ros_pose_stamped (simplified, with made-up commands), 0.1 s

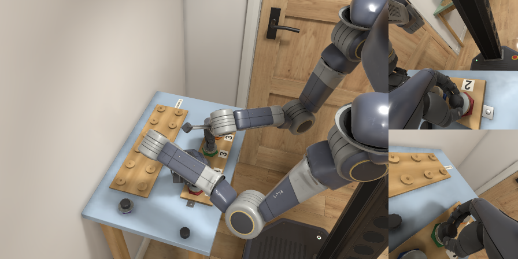R 443 -62 58, 0 0 -100, 39 -92 0, 25, tips 16 27 124, 24 66 125, 7 67 125, -10 43 56, -22 41 51. L 445 107 53, -1 0 -100, 75 66 0, 24, tips 15 -27 125, 24 -66 126, 6 -66 126, -10 -43 56, -22 -42 51. Base. Camera 257 710 935, 21 -67 -72, -95 -30 0
right_pose: {position: {x: 0.4431, y: -0.0616, z: 0.0583}, orientation: {x: -0.979, y: -0.202, z: 0.001, w: 0.000}}
right_gripper: {position: 0.0248}
right_thumb: {thumb_x: 0.0161, thumb_y: 0.0268, thumb_z: 0.1243}
right_index: {index_x: 0.0239, index_y: 0.0663, index_z: 0.1253}
right_middle: {middle_x: 0.0065, middle_y: 0.0668, middle_z: 0.1251}
right_ring: {ring_x: -0.0100, ring_y: 0.0431, ring_z: 0.0557}
right_little: {little_x: -0.0222, little_y: 0.0415, little_z: 0.0512}
left_pose: {position: {x: 0.4450, y: 0.1066, z: 0.0534}, orientation: {x: -0.415, y: -0.910, z: 0.000, w: 0.003}}
left_gripper: {position: 0.0241}
left_thumb: {thumb_x: 0.0146, thumb_y: -0.0273, thumb_z: 0.1247}
left_index: {index_x: 0.0237, index_y: -0.0663, index_z: 0.1260}
left_middle: {middle_x: 0.0064, middle_y: -0.0665, middle_z: 0.1255}
left_ring: {ring_x: -0.0098, ring_y: -0.0427, ring_z: 0.0561}
left_little: {little_x: -0.0219, little_y: -0.0417, little_z: 0.0508}
base: {forward: 0.0000, left: 0.0000, turn_left: 0.000}

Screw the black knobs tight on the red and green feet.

right_pose: {position: {x: 0.4432, y: -0.0611, z: 0.0586}, orientation: {x: -0.928, y: -0.373, z: 0.002, w: 0.000}}
right_gripper: {position: 0.0293}
right_thumb: {thumb_x: 0.0151, thumb_y: 0.0238, thumb_z: 0.1243}
right_index: {index_x: 0.0239, index_y: 0.0693, index_z: 0.1253}
right_middle: {middle_x: 0.0065, middle_y: 0.0698, middle_z: 0.1251}
right_ring: {ring_x: -0.0102, ring_y: 0.0434, ring_z: 0.0555}
right_little: {little_x: -0.0219, little_y: 0.0415, little_z: 0.0512}
left_pose: {position: {x: 0.4443, y: 0.1070, z: 0.0536}, orientation: {x: -0.242, y: -0.970, z: -0.001, w: 0.000}}
left_gripper: {position: 0.0286}
left_thumb: {thumb_x: 0.0146, thumb_y: -0.0243, thumb_z: 0.1237}
left_index: {index_x: 0.0227, index_y: -0.0693, index_z: 0.1250}
left_middle: {middle_x: 0.0064, middle_y: -0.0695, middle_z: 0.1245}
left_ring: {ring_x: -0.0099, ring_y: -0.0414, ring_z: 0.0560}
left_little: {little_x: -0.0217, little_y: -0.0402, little_z: 0.0507}
base: {forward: 0.0001, left: 0.0000, turn_left: 0.000}
